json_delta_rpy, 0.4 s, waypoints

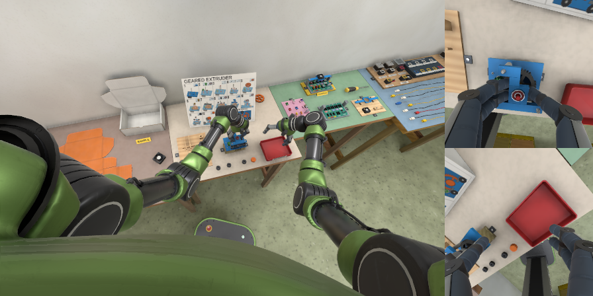R 626 -148 132, 5 21 -98, -22 -95 -21, 100, tips 0 -59 145, 12 58 147, -12 58 147. L 595 45 107, -1 3 -100, 45 -89 -3, 26, tips 0 21 144, 12 -21 146, -12 -21 146. Base. Head 13 63. Camera 97 13 964, 44 10 -89, 22 -98 0

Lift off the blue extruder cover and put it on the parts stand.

{"right": {"position": {"x": -0.6, "y": -0.2, "z": -0.4}, "thumb": {"thumb_x": 0.0, "thumb_y": 0.4, "thumb_z": 0.6}, "index": {"index_x": 0.0, "index_y": -0.1, "index_z": -0.1}, "middle": {"middle_x": 0.0, "middle_y": -0.2, "middle_z": -0.2}}, "left": {"position": {"x": 0.0, "y": -0.8, "z": 5.0}, "grip": 0.09, "thumb": {"thumb_x": 0.0, "thumb_y": -13.6, "thumb_z": -4.5}, "index": {"index_x": 0.0, "index_y": 11.8, "index_z": -3.8}, "middle": {"middle_x": 0.0, "middle_y": 11.8, "middle_z": -3.9}}, "base": {"forward": 0.3, "left": 0.2, "turn_left": 0.0}, "head": {"pan": -0.1, "tilt": -0.2}}
